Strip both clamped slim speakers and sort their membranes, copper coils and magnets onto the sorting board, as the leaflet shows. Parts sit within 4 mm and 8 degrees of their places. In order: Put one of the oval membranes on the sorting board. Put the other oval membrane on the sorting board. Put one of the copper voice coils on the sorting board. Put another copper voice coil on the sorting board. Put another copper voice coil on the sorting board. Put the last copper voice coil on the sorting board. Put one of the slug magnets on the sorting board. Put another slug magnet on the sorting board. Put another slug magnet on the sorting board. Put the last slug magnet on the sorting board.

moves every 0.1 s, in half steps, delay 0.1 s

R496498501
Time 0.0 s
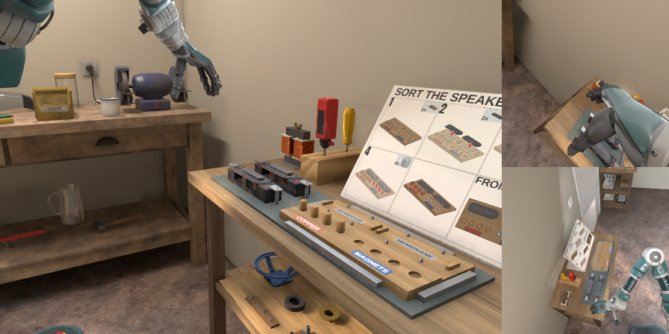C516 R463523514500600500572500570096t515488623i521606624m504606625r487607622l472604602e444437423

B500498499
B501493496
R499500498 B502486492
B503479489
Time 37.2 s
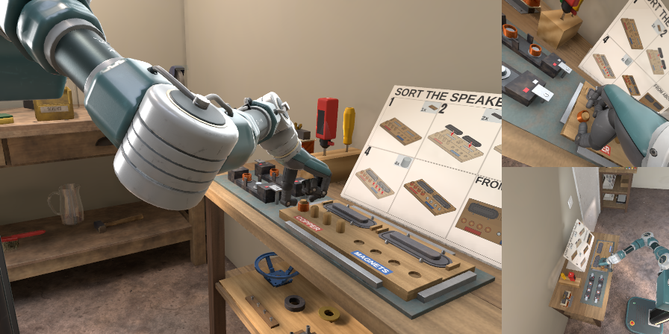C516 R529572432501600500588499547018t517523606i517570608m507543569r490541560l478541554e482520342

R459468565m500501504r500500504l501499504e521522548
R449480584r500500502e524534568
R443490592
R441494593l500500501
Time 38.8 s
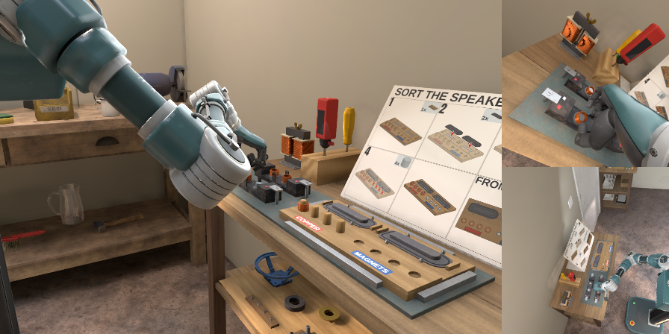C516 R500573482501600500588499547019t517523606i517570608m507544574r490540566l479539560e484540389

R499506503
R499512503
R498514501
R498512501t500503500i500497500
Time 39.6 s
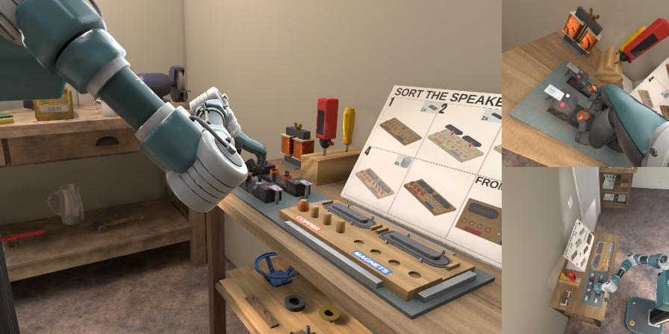C516 R500577482501600500588499548013t517527606i518566608m507544574r490540566l479539560e483541388

Ri500495500
Rt499500500i500498499
Rt500504499i501497498m500500498r500500498l500501498
R496496501i500499498m500500497r500500497l501500497
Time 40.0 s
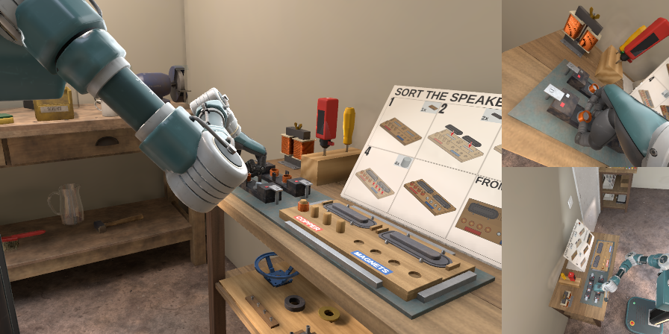C516 R500577482501600500588499548013t517525606i518562608m507544574r490540566l479539560e483541388

R498496501t501504499i501497499m500500497l501500497
R498496501i501495498m500500497r500500497l501500498
Rt500502499m500500497r500500497l500500498
Rm500500497l500500498
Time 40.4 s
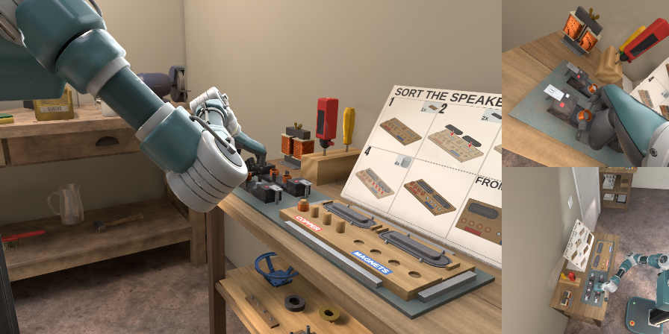C516 R500577482501600500588499548010t518528606i518563608m507544570r490540562l479539556e483541388

Rm500500497r500501497l500500498
hold
R498496501t499502499m500500497l500501499
R498482501r499501498l500501499
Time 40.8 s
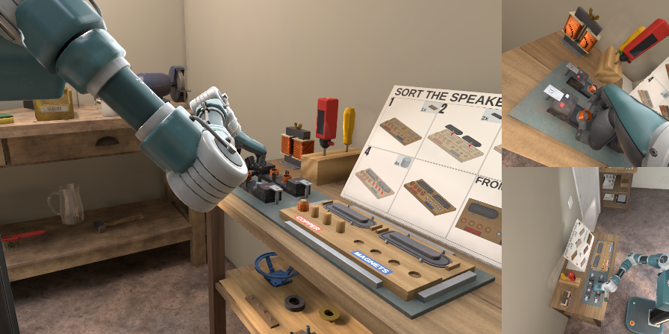C516 R500576482501600500588499548010t518529606i518563608m507544566r491541559l479539554e483541388

R499468498i501494498m500501498l500501499
R505458485t500503498l500501499e518482490
R517454464r500501499l500501499e521476469
R532464440m500500499l500501499e517474441
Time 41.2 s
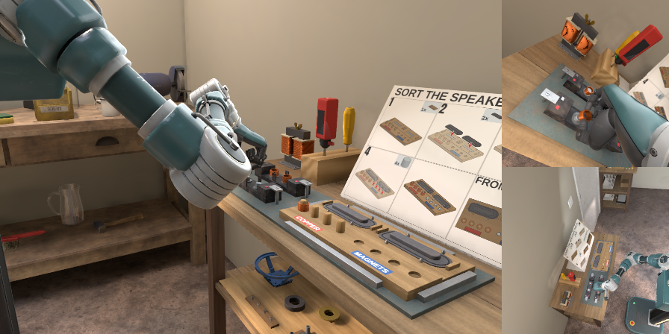C516 R500570481501600500588499548010t518529607i518563608m507545564r490542557l478541552e485539388

R544476421e511472418
R549488411t499501499i500495498e507470404
R549494411m500500501r500500501e500466403
R549498411l501499501e494462405
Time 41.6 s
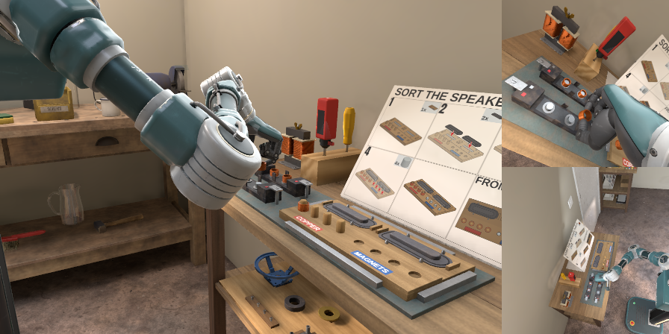C516 R510565465501600500588499547010t518529607i518563609m507545563r490543557l478542552e488533371

R549498411m500500502e490456406
R551500410
R552500412
R549502415
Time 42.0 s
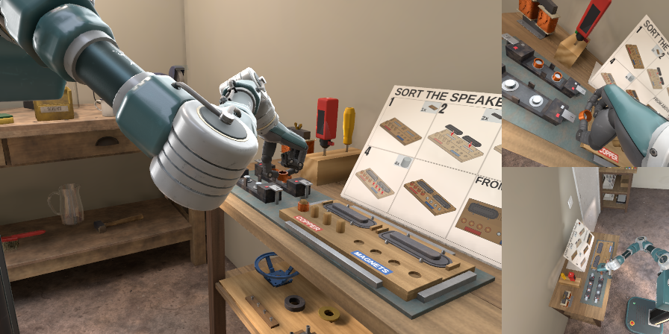C516 R523565443501600500588499547010t517529607i518563609m507545565r490542558l479541552e485522347

R544506421
R536510434
R527514450
R515518471t500502498i501494497
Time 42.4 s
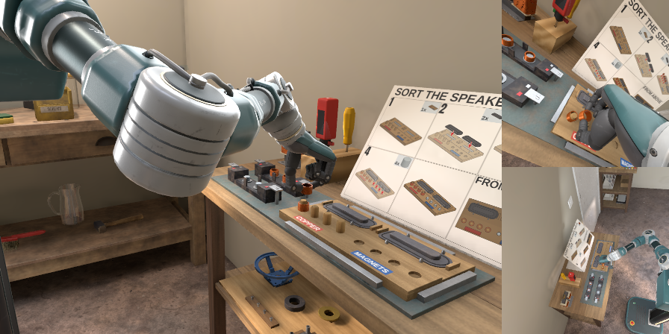C516 R531566428501600500588499547010t517529607i518563609m507545565r490542558l479541552e481515338

R506520487
R499514496i501495497
hold
R498500501
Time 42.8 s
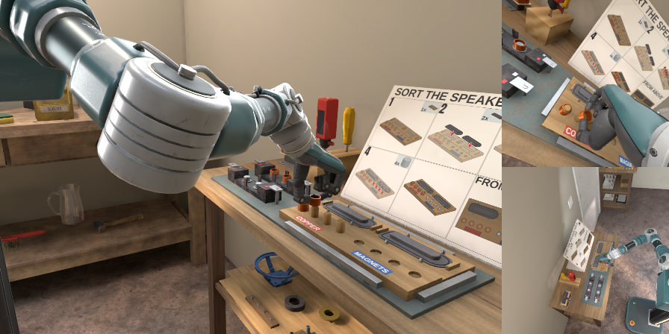C516 R533570424501600500588499547010t518529607i518563608m507545565r490542558l479541552e480514335

hold
hold
R499500503
R499504503
R499508503
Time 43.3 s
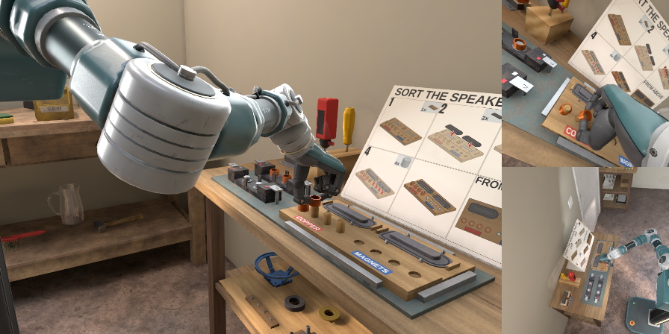C516 R534570424501600500588499547010t518529606i518563608m507545565r490542558l479541552e480514335

R498508501
R498508501
R498508501
R496508501
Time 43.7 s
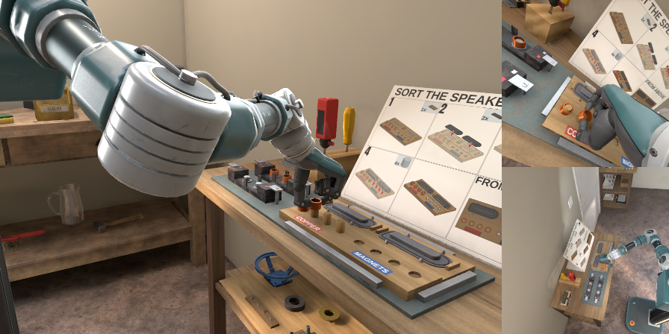C516 R534572424501600500588499547010t518529606i518563608m507545565r490542558l479541552e480515336

R496508501
R496510501
R498510501
R498508501
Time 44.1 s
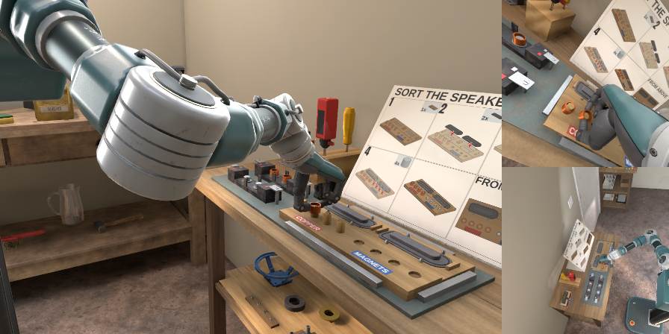C516 R534574424501600500588499547010t518529606i518563608m507545565r490542558l479541552e479516336

R498506501
R498506501
R498504501
hold
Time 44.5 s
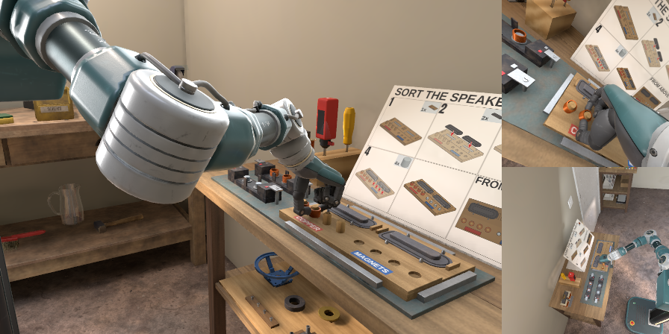C516 R534576424501600500588499547010t518529606i518563608m507545565r490542558l479541552e479516336

hold
Rt500501499i501497499
Rt500500501i500499500
R496498501t500499500i500501500
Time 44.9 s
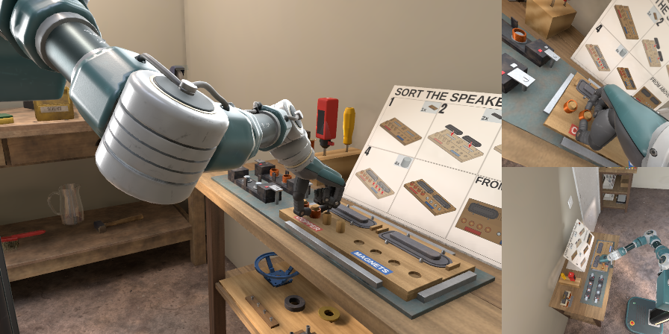C516 R534576424501600500588499547010t518529606i518563608m507545565r490542558l479541552e479516336

Rt500498500i500502500
R498498501t500497500i500502499
Rt499496501i499503500
Rt499496500i499506500m500499503r500499502l500499502
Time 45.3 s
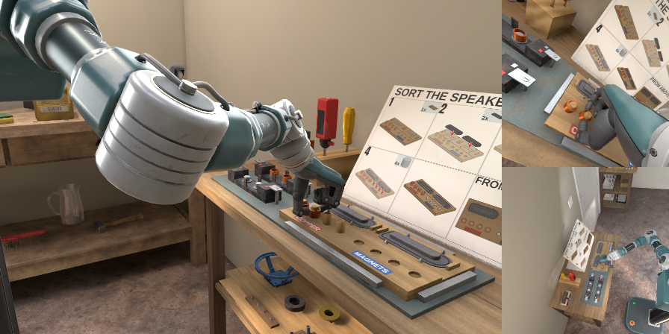C516 R534576424501600500588499547013t518527607i518565608m507545565r490542558l479541552e479516336

Rt499498499m500499505r500499504
R496490501m500500506r500500504l500499505
R496474501m500500505r500500504
R496462512m500500504r500500502l500500504
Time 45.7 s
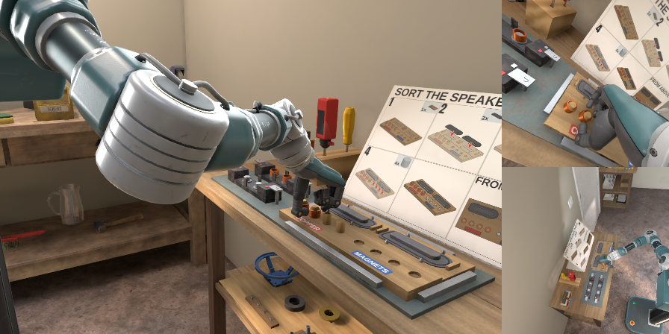C516 R534576424501600500588499547019t517523606i517571608m507544570r490542561l478540555e479516336

R492460532r500500502
R487466560r500500502e525516540
R485476584
R484486599r500499501
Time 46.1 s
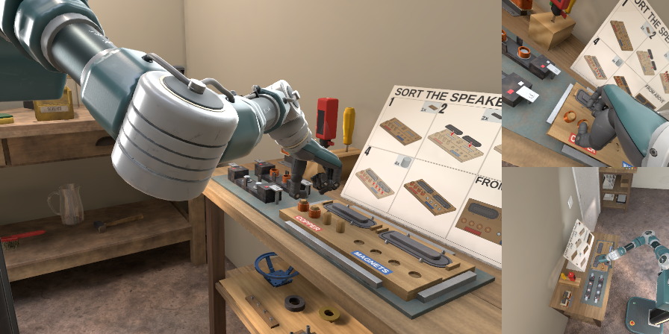C516 R533568430501600500588499547019t516523606i517571608m507544574r490542564l478539559e482517340

R481492604
R481496602r500499501
R481500602
R480502600
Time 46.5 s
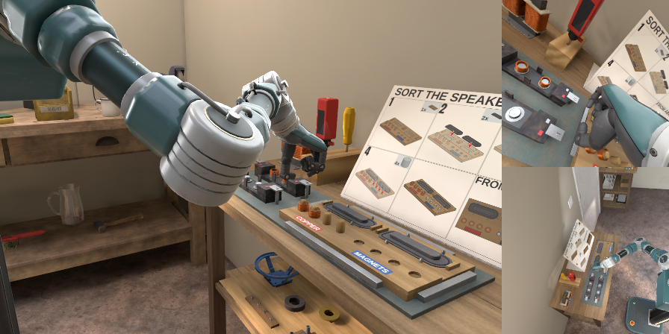C516 R529566452500600500588500547019t516523606i517571608m507544574r490541566l478540559e488527360

R481506596e513518591
R485512584e508512578
R488516568
R490522544
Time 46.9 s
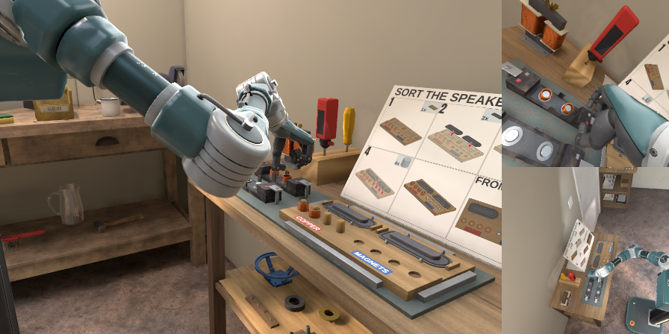C516 R526568473501600499588500547019t516523606i517571608m507544574r490540566l478540559e491531380

R493524522
R496520506
R498508501
hold
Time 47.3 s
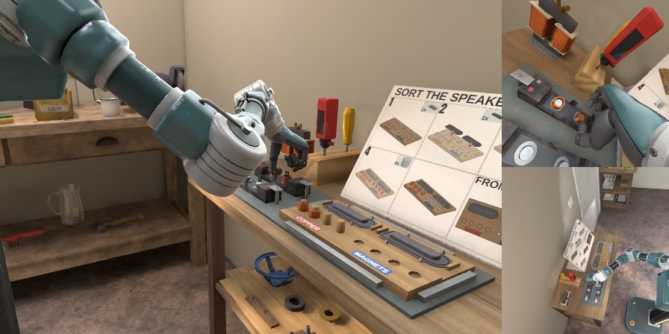C516 R525573479501600500588500547019t516523606i517571608m507544574r490540566l478540559e490534385

hold
R498506501
R498512501
R498514501
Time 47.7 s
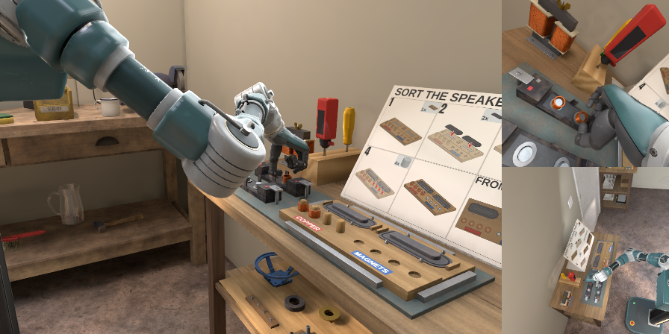C516 R525574479501600500588499547019t516523606i517571608m507544574r490540566l478540559e490534385

R498514501t500502500i500497499
R497512499t501505501i501495500
R497508499t501504500i501495500
R498504501t501503500i501495500
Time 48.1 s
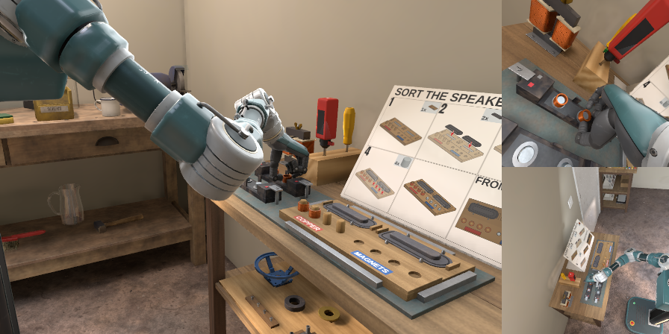C516 R525577479501600500588500547014t517526607i517567608m507544574r490540566l478540559e489535385

Ri500495500
Rt499497500i500495500
Rt500499499i500499499
R496496501t500503499i501497498m500500498r500500498l501500499
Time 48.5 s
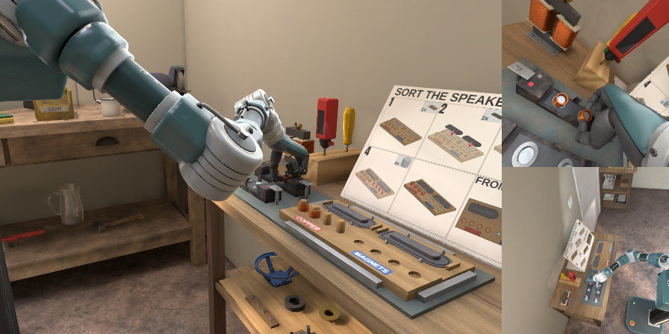C516 R526577479501600500588499547012t517526606i518563608m507544574r490540566l478540559e489535385

Rt500507498i501494497m500500497r500500497l501500497
R496494501i501493497m500500497r500500497
Rt500507498i501492497m500500497r500500497l501500497
R498496501t501507498i502491497m500500497r500500497
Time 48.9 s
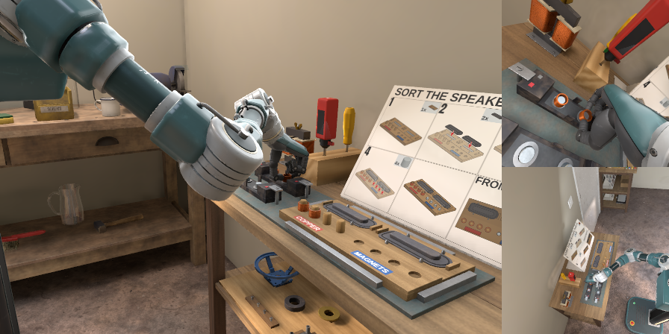C516 R525577479501600500588499547010t517528606i518563608m507544571r490540563l479540557e489535385

Rt501507497m500500497r500500497l500500498
Ri502491496m500500497r500500497l500500498
hold
R498496501m500500497r500501497l500501498
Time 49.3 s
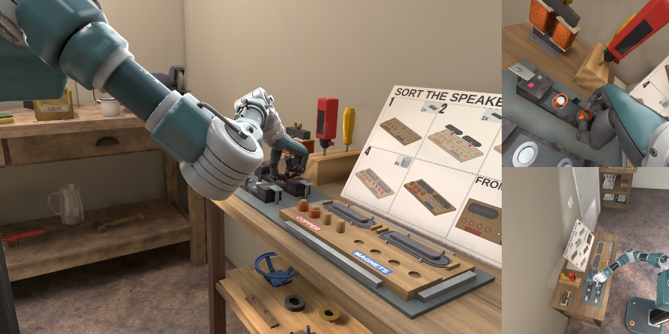C516 R525576479501600500588499547009t518529607i519563609m507544567r490540559l479540554e489535385

R498484501
R499468496m500500497l500501498
R500458483m500501498r499501499
R503454465
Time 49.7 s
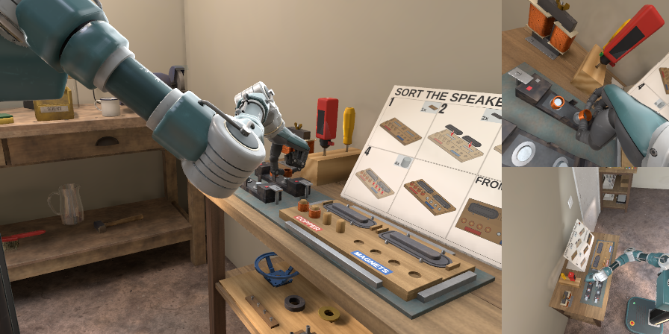C516 R526571478501600500588499547010t518529607i519563609m507544563r490541557l478541551e490533384

R510460437e511474441
R516474414r500502499l500501500
R519486402
R518492400
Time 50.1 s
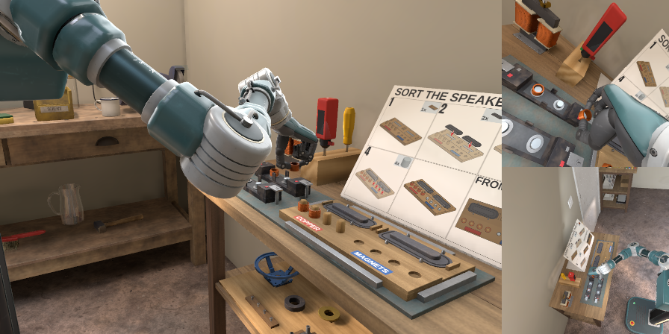C516 R529565460501600500588499547010t518529607i519563609m507545563r490543556l478542551e490528367

R519496402
R517500403
R518500400
R518500400e474446414
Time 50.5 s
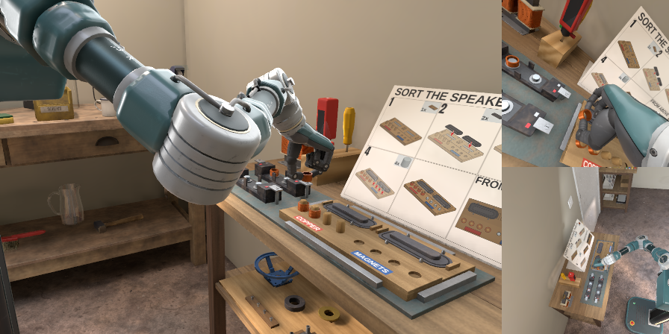C516 R533564441501600500588499547010t518529607i519563609m507545563r490543556l478542551e487523352

R516504407e475442422
R515506416
R513510430
R510514444498500501500
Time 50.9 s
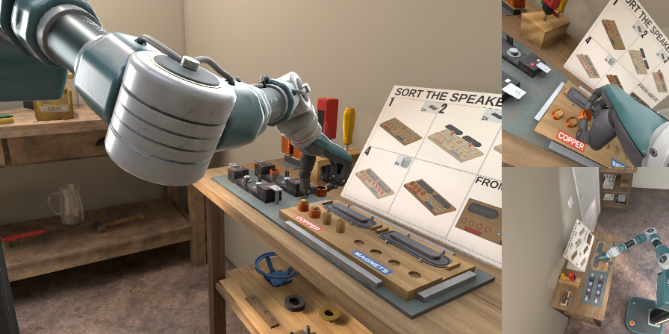C516 R537565422501600500588499547010t518529607i519563609m507545563r490543556l478542551e481512336

R506520468
R502520487
R499514496500500500500
hold
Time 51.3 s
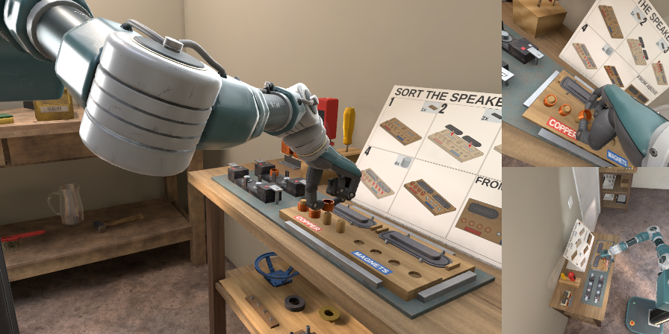C516 R538569415500600500588500547010t518529607i519563609m507545563r490543556l478542551e478508331

hold
R496498501
hold
R498502501
R498504501
R498506501
